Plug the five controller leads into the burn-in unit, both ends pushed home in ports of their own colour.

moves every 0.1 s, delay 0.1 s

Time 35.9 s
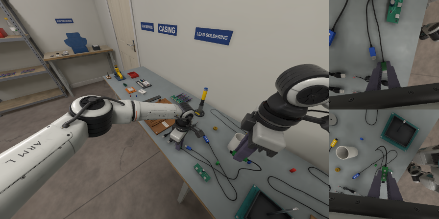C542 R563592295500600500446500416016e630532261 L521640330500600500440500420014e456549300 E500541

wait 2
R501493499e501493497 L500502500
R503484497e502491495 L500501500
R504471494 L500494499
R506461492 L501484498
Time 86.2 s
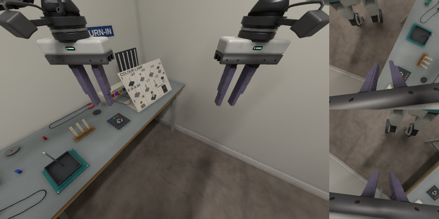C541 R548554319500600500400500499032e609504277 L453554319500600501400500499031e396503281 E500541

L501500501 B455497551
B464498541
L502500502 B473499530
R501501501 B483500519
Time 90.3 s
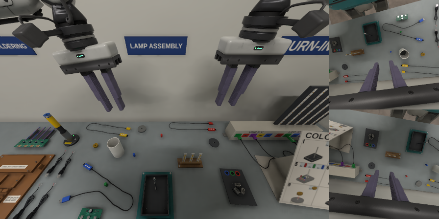C542 R548554319500600500400500499032e608504276 L464559316518598492402518503031e394505276 E500541

L551504488490500472500e493514502
L555497490490498470500e493516502
L555490495489494468500e492518502
L552484504488489466500e491519501
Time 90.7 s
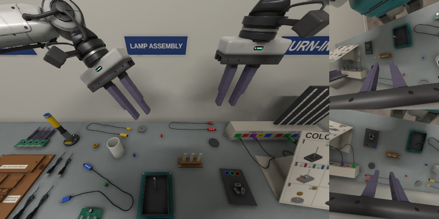C542 R548554319500600500400500499032e608504276 L490558311561576479421562493031e391512278 E500541

L546479515488484467500e491520500
L537478528488479469500e492520500
L525482540487475471500e491521499
L512489551486471475500e491520498
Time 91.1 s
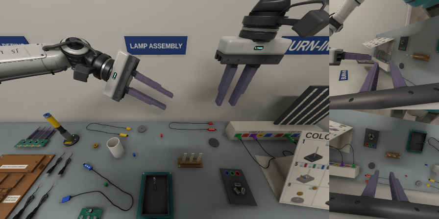C542 R548554319500600500400500499032e608504276 L506550323593536492463585462031e388521278 E500541

L499500558485469481500e491521497
L488513559485468486500e493518497
L478526557484468490500e493517496
L471536551484470495500e493516496
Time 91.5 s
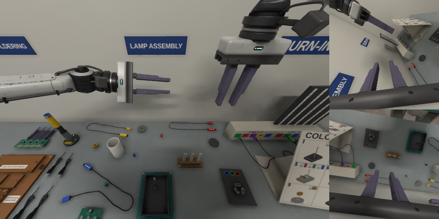C542 R548554319500600500400500499032e608504276 L504553345595518526502579439031e385526278 E500541

L468543542484473498500e494514496
L467545532485477500500
L470545522486481503500
L474538515489484503500
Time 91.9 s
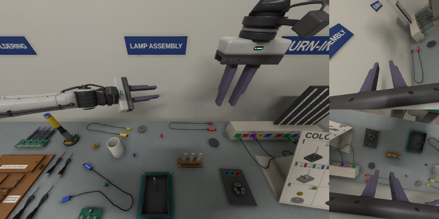C542 R548554319500600500400500499032e608504276 L489574362578527556531561427031e383533276 E500541

L479530508491488503500
L486520504494493502500
L494510502497497501500
L498504500
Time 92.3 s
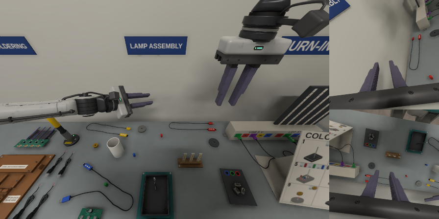C542 R548554319500600500400500499032e608504276 L482583365570535562538555426031e382535275 E500541

hold
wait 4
L501500500
hold
hold
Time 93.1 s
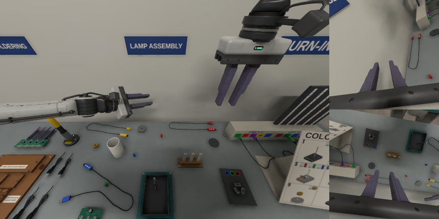C542 R548554319500600500400500499032e608504276 L482583365570535562539555426031e382535275 E500541

hold
R500505502500507500504 L497501500497492502504
R500511505500514500500 L493502500494484503500
R500517507500523500500 L489503499491474504500e507490507
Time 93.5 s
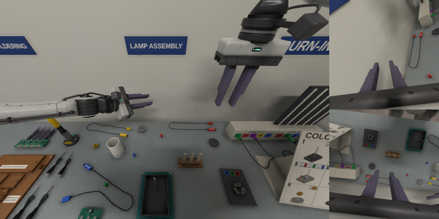C542 R548557320500600500400500510036e608505277 L481584365561540568546552428031e382534275 E500541

R499522509500531500500 L484505499488466504500e518479517
R499528512500538500500 L479505497485459503500e535472528
R499532514500543500500 L475507495482454502500e546472533
R499534515500546500500 L474508491479450500500
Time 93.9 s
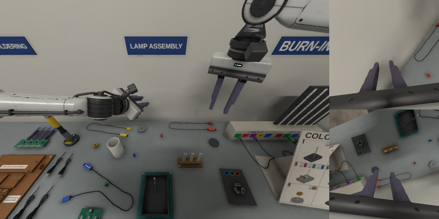C542 R548569325500600499421500561036e607507279 L472586363514558580579541455031e395524286 E500541

R498535516501549500500 L475508487478448497500
R498534515501547500500e494505507 L477508484478448494500
R499529513501541500500e493503506 L479507482479448490500e539498516
R499522510500531500500e495504506 L483507481481449486500e527500510
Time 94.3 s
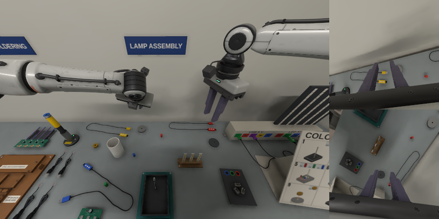C542 R547583331500600500477500597036e604509282 L462589357469582548595527516035e415521296 E500541

R499514506500520500500 L486506482485450483500e514505506
R499507503501510500500 L488506483488452481500
L489505485491453479500
L488505489494455478500
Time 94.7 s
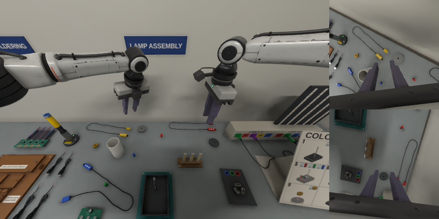C542 R547587333500600500496500600036e603510284 L457592349475597507566512574035e415525297 E500541

R500499500500500500500 L484505494498460480500
L478509500501469484500
L473516504501479489500
L473527506501488494500
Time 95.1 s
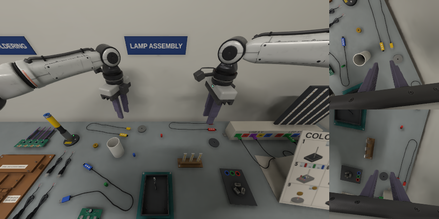C542 R547587333500600500496500600036e603510284 L448596349499600499525501597035e401532291 E500541

L477537506
L483543503
L488544501
L493538499
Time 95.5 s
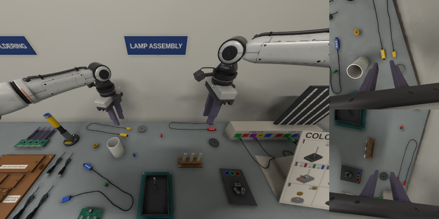C542 R547587333500600500496500600036e603510284 L440614350501600500521500598035e397540288 E500541

L497527499
L499514499e500503500
L500505500
hold
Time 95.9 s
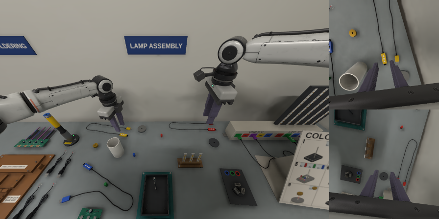C542 R547587333500600500496500600036e603510284 L439622350500600500521500598035e397543288 E500541

hold
L500506500500499500494
L500514499
L501525499500499500500
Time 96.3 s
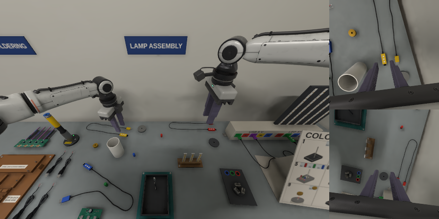C542 R547587333500600500496500600036e603510284 L439624350500600500520500598035e397544288 E500541

L501532500500499500500
L500533500500499500500
L500528500
L500519500
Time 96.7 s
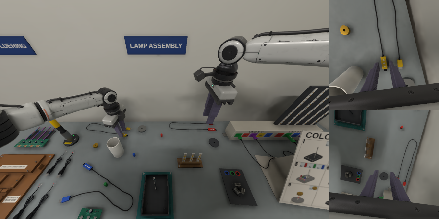C542 R547587333501600500496500600036e603510284 L439638349500600499519500598029e399551289 E500541

L500510500
L500504500
L500502500
hold
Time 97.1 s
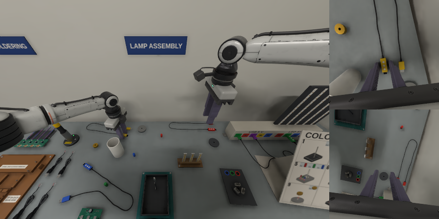C542 R547587333500600500496500600036e603510284 L439640350500600500519500598029e400552289 E500541

L500502500500500500470
hold
hold
hold
hold
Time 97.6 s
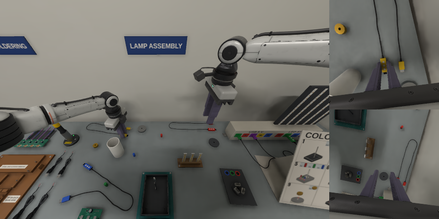C542 R547587333500600500496500600036e603510284 L439640350500600500519500598015e400552289 E500541

hold
L501498499
L502494499e499492501
L508486498500499500500e501490503
L516481494500498500500
L526482490500497500500
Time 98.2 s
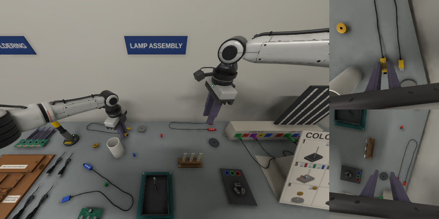C542 R547587333501600500496500600036e603510284 L440637349500600500518500598015e399550289 E500541

L533486488500496500500
L538493486499495500500
L541498485499494500500
L543501484500493500500e520502510
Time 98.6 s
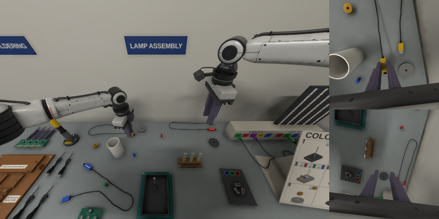C542 R547587333501600500496500600036e603510284 L454631344500600500512500599015e403548292 E500541

L543502485500493500500e522501510
L542503485500494499500e523502510
L540505485500495499500e524505509
L533508488500495499500e521505507
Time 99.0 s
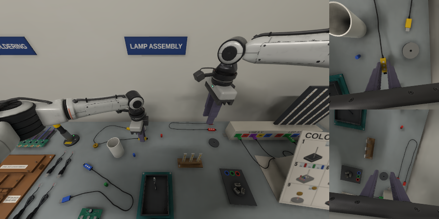C542 R547587333501600500496500600036e603510284 L473632337500600500502500600015e412549296 E500541

L525512491500496500500e519507505
L515514495
L507514498500499499500
L501511500
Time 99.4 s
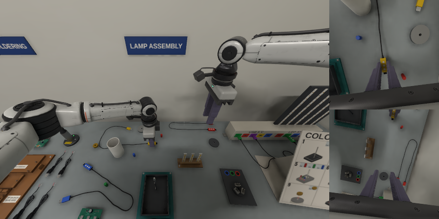C542 R547587333501600500496500600036e603510284 L484637333500600500497500600015e420552298 E500541

L500507499
L500503500
hold
hold
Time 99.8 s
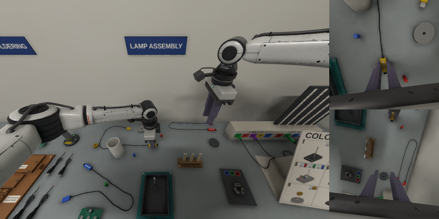C542 R547587333501600500496500600036e603510284 L485640333501600500496500600015e421554298 E500541

L500501500500500500512
hold
hold
hold
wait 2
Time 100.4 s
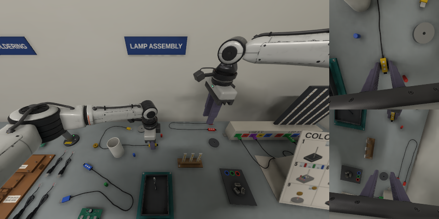C542 R547587333500600500496500600036e603510284 L485640333500600500496500600027e421554298 E500541

L500498500
L499493501
L496485503500501500500
L490477507500502501500
L480472514500503501508
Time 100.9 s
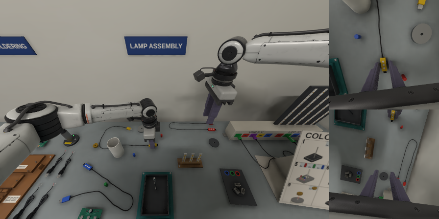C542 R547587333500600500496500600036e603510284 L483636334500600500497500600027e419551298 E500541

L470470521500505500500
L461472527500506500500
L456476530500507500500
L455484532500507500500e487488496
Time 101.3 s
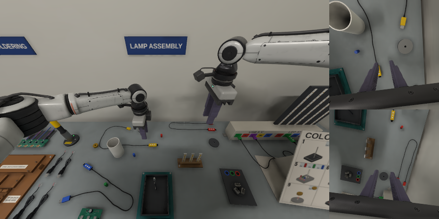C542 R547587333500600500496500600036e603510284 L472625342500600500504500600035e413546297 E500541

L455491532500507500500
L457497530500507501500
L463503526500506501500
L472506520500504500500
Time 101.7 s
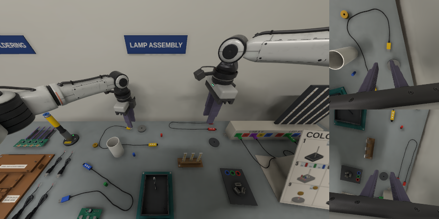C542 R547586333500600500496500600036e603510283 L450619357500600500515500599035e409543295 E500541

L481506513501503500500
L490504507
L496501503
hold
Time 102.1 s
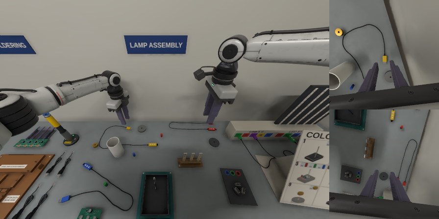C542 R547586333501600500496500600036e603510284 L443621362500600500519500598035e409544295 E500541

hold
L500506501500503501494
L500514501500506502500
L501525500500507502500
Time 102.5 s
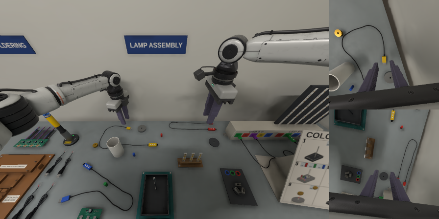C542 R547586333501600500496500600036e603510284 L443623362499600500522500598035e411545296 E500541

L500531500500507502500
L500532501501506501500e508511502
L500528501e506511500
L500519500500501500500e505510499
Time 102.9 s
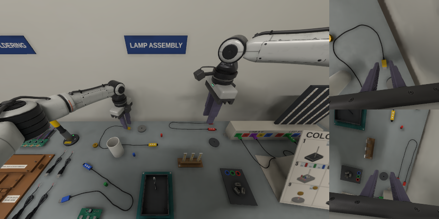C542 R547587333501600500496500600036e603510284 L443636363497600501531500595029e414552296 E500541

L500511500e504506500
hold
L500502500
hold
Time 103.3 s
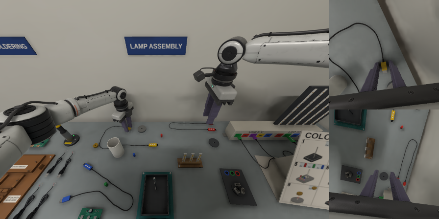C541 R547587333501600500496500600036e603510284 L443640363497600501532500595029e415553296 E500541

L500502500500500500471
hold
hold
L500502500
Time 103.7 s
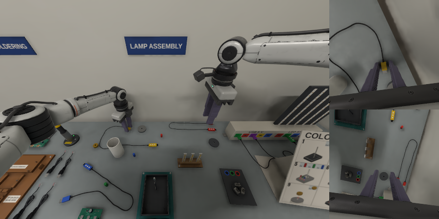C542 R547587333500600500496500600036e603510284 L443640363497600501532500595015e415553296 E500541

hold
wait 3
R498501500 L500497499
R494501500 L500491499500500499500
R482502500 L498477500500500498500
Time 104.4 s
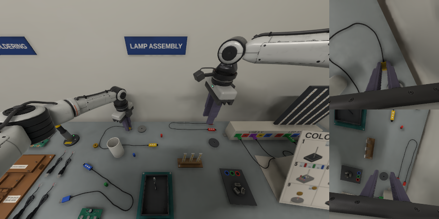C542 R547587333501600500496500600036e602510284 L443640362497600501532500595014e414552296 E500541

R470504500 L496464500499500498500
R456507500 L492453499
R445508501500500501500e459499519 L490445498e487472495
R439509500e452500519 L487441497e486469495
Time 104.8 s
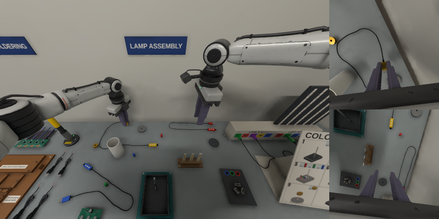C542 R531589333500600500496500600036e589510291 L441622362499600501532500595014e408543295 E500541

R438509500e450503517 L484441496
R438510500e448506514 L483444496
R440511500 L484451496
R448517500 L488464497
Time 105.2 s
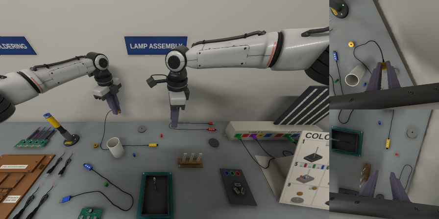C542 R508593333500600499496501600036e571512297 L435600361499600500532500595014e403534292 E500541

R458524501 L492477498
R471534501 L496489500
R482541501
R490542501e487521503 L500500500
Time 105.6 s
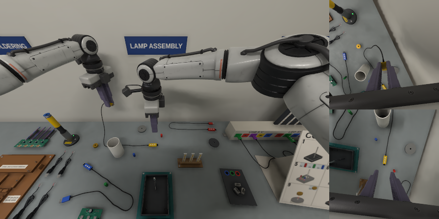C542 R489603333500600499496501600036e554520300 L431588360499600500532500595014e402529291 E500541

R493539500e489519502
R496529500
R498519500
R499508501
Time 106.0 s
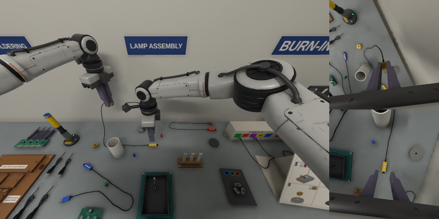C542 R485620333500600500496500600036e548529300 L431588360499600500532500595014e402529291 E500541

hold
R500500500
hold
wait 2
R501506500500500500494
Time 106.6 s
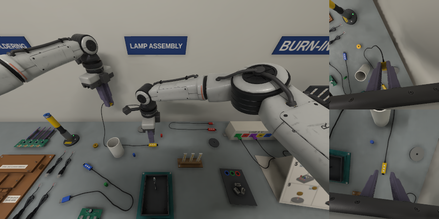C542 R485622333500600500496500600036e548530301 L431588360499600500532500595014e402529291 E500541

R501514500
R501524500
R500531500
R500532499
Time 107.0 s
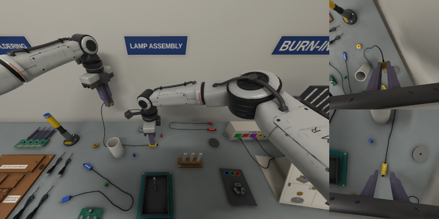C542 R485630333500600500496500600031e548534301 L431588360499600500532500595014e402529291 E500541

R500528499e494515499
R500519500e494508499
R499510500e498505499
R500504500
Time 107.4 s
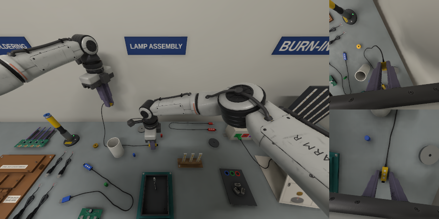C542 R485640333500600500496500600030e545541300 L431589360499600500532500595014e402529291 E500541

R500502500500500500470
hold
hold
hold
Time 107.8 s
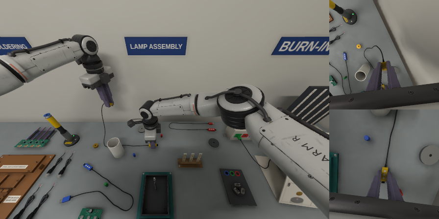C542 R485641333500600500496500600016e545542300 L431589360499600500532500595014e402529291 E500541

hold
hold
R500499500 L499493499
R500494500 L498483497
R499481501 L497470495500500499500
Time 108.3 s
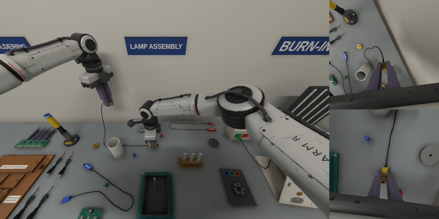C542 R485640333500600500496500600016e545542300 L430587360499600500532500595014e402529291 E500541

R499467502 L496460493
R499453503 L495457491500498500500
R498442505e503466498 L495459492500497500500
R497435506e499464496 L495467493499495500500
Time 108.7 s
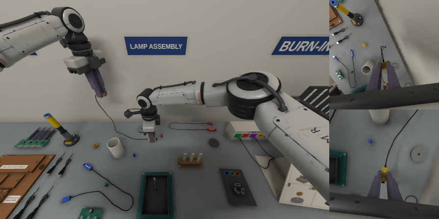C542 R484620335500600500497500600016e547530300 L428567356500600501530499596014e401521289 E500541

R496432505e499467494 L496475495499493500500
R497432505499498500500e498470493 L498481496500492500500e501488497
R498432505499495500500e495472492 L498485496500491500500e500489496
R499432504500491500500e493473490 L497486496500490500500
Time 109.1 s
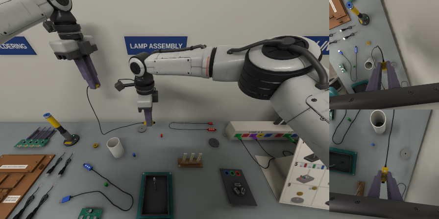C542 R483594337500600500494500600016e547519298 L427559354500600500520500598014e402517288 E500541

R500433502500488499500e491475488 L498486496500489500500
R508438499500484499500e498476490 L502484492500485500500e499487494
R518445496500481500500e511477492 L507481487500479500500e497480490
R534454493500477500500e530478494 L513478479500469500500e495478486
